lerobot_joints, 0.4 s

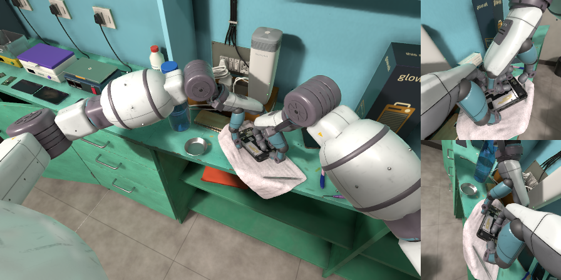R joints 93 44 -50 113 -112 89 -168, 694 -132 78, -16 -15 -98, 70 68 -22, 12, tips 24 35 133, 26 81 135, 9 55 92. L joints 102 33 -67 101 76 -61 23, 744 -67 68, -21 -24 -95, -72 70 -1, 69, tips 22 -14 153, 30 -103 154, 6 -104 154. Torso joints 292. Camera 235 -148 671, 59 25 -77, 34 -94 -5
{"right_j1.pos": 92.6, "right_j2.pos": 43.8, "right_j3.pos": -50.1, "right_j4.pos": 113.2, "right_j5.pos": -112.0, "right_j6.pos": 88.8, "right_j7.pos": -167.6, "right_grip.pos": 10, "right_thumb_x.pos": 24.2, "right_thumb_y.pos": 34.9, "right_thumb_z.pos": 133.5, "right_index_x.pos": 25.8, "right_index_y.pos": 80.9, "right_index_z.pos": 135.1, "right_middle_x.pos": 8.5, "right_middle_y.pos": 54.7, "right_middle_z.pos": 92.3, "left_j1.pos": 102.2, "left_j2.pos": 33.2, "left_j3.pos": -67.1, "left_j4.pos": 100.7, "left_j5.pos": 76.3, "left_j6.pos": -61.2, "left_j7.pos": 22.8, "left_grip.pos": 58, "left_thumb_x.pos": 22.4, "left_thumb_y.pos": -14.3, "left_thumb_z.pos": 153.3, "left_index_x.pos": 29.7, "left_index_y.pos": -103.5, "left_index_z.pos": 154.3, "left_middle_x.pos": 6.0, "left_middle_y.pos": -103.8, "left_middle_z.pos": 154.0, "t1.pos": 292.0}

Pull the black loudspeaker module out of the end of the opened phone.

{"right_j1.pos": 94.2, "right_j2.pos": 42.3, "right_j3.pos": -51.5, "right_j4.pos": 112.0, "right_j5.pos": -111.4, "right_j6.pos": 92.1, "right_j7.pos": -167.0, "right_grip.pos": 4, "right_thumb_x.pos": 24.1, "right_thumb_y.pos": 37.7, "right_thumb_z.pos": 133.2, "right_index_x.pos": 27.1, "right_index_y.pos": 73.9, "right_index_z.pos": 135.2, "right_middle_x.pos": 8.5, "right_middle_y.pos": 54.8, "right_middle_z.pos": 92.7, "left_j1.pos": 102.2, "left_j2.pos": 33.2, "left_j3.pos": -67.0, "left_j4.pos": 100.7, "left_j5.pos": 76.3, "left_j6.pos": -61.2, "left_j7.pos": 22.9, "left_grip.pos": 46, "left_thumb_x.pos": 26.0, "left_thumb_y.pos": -53.5, "left_thumb_z.pos": 145.1, "left_index_x.pos": 29.8, "left_index_y.pos": -77.5, "left_index_z.pos": 150.6, "left_middle_x.pos": 6.4, "left_middle_y.pos": -89.2, "left_middle_z.pos": 151.2, "t1.pos": 292.0}
